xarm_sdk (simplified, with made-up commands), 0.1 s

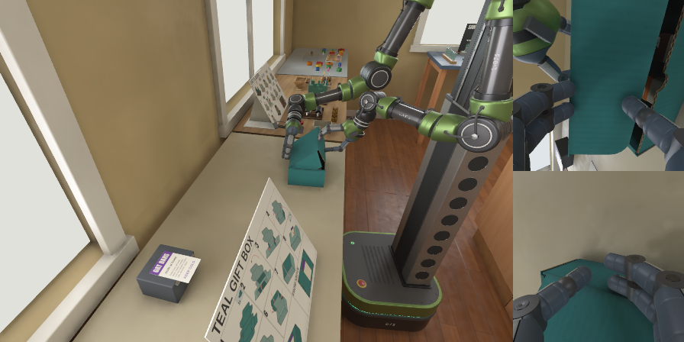R 558 12 937, 18 49 -85, 5 -87 -49, 13, tips 0 -15 146, 12 14 147, -12 16 146. L 406 18 1003, 84 -5 -54, -54 2 -84, 45, tips 0 31 146, 12 -30 146, -12 -30 146. Base. Camera 559 1032 1554, 10 -82 -57, -99 -11 -3
right.set_servo_cartesian([557.9, 12.4, 936.9, -150.0, -10.4, -2.8])
right.set_gripper_position(86)
right.move_thumb(0.0, -15.2, 145.7)
right.move_index(11.5, 13.7, 146.5)
right.move_middle(-11.5, 15.6, 146.4)
left.set_servo_cartesian([406.4, 18.0, 1002.6, -122.5, -0.2, -93.0])
left.set_gripper_position(300)
left.move_thumb(0.0, 31.4, 146.2)
left.move_index(11.5, -30.0, 145.9)
left.move_middle(-11.5, -30.5, 146.4)
base.move(0.0, 0.0, 0.0)

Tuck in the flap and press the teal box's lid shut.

right.set_servo_cartesian([555.2, 12.8, 935.8, -149.9, -10.0, -3.0])
right.set_gripper_position(81)
right.move_thumb(0.0, -15.5, 145.8)
right.move_index(11.5, 14.0, 146.6)
right.move_middle(-11.5, 14.0, 146.0)
left.set_servo_cartesian([412.9, 16.4, 991.3, -130.8, -0.1, -92.9])
left.set_gripper_position(287)
left.move_thumb(0.0, 30.0, 146.4)
left.move_index(11.5, -29.0, 146.5)
left.move_middle(-11.5, -29.0, 146.8)
base.move(0.1, 0.1, 0.0)
